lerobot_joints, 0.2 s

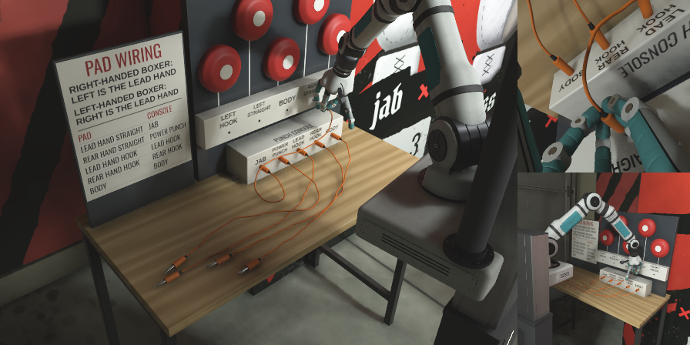R joints 32 39 94 17 30 -38, 632 -319 176, 34 -4 -94, 93 -12 34, 92, tips 0 -119 127, 9 -3 148, 13 16 151, -15 18 152, -9 -3 148. Torso joints 761. Base. Camera -245 955 942, 56 -61 -56, -73 -68 1
{"j1.pos": 32.3, "j2.pos": 38.8, "j3.pos": 93.9, "j4.pos": 16.8, "j5.pos": 30.1, "j6.pos": -38.5, "grip.pos": 58, "thumb_x.pos": 0.0, "thumb_y.pos": -118.7, "thumb_z.pos": 127.0, "index_x.pos": 9.2, "index_y.pos": -2.8, "index_z.pos": 147.8, "middle_x.pos": 13.3, "middle_y.pos": 15.7, "middle_z.pos": 151.0, "ring_x.pos": -14.5, "ring_y.pos": 18.1, "ring_z.pos": 151.9, "little_x.pos": -9.2, "little_y.pos": -3.2, "little_z.pos": 147.9, "t1.pos": 761.2, "forward.pos": 0.0, "left.pos": 0.0, "turn_left.pos": 0.0}

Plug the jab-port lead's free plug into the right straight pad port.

{"j1.pos": 32.3, "j2.pos": 39.0, "j3.pos": 93.8, "j4.pos": 16.7, "j5.pos": 30.2, "j6.pos": -38.4, "grip.pos": 49, "thumb_x.pos": 0.0, "thumb_y.pos": -118.7, "thumb_z.pos": 126.9, "index_x.pos": -5.8, "index_y.pos": 2.2, "index_z.pos": 138.8, "middle_x.pos": 4.4, "middle_y.pos": 9.8, "middle_z.pos": 147.3, "ring_x.pos": -5.8, "ring_y.pos": 13.4, "ring_z.pos": 148.7, "little_x.pos": 4.6, "little_y.pos": 3.4, "little_z.pos": 138.6, "t1.pos": 761.1, "forward.pos": 0.0, "left.pos": 0.1, "turn_left.pos": 0.0}
